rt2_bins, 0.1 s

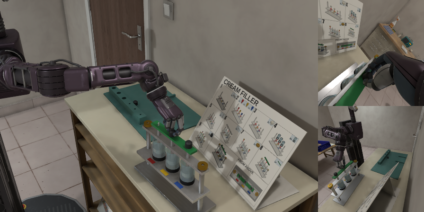R 535 -519 241, 0 0 -100, 48 -88 0, 15, tips 12 24 104, 20 51 105, 5 53 105, -9 36 47, -19 36 42. Base. Camera 204 -1329 862, 28 81 -52, 94 -34 -1

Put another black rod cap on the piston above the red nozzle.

0 129 133 143 128 128 128 202 128 128 128 128 127 128 128 128 128 128 128 128 128 128 128 128 128 128
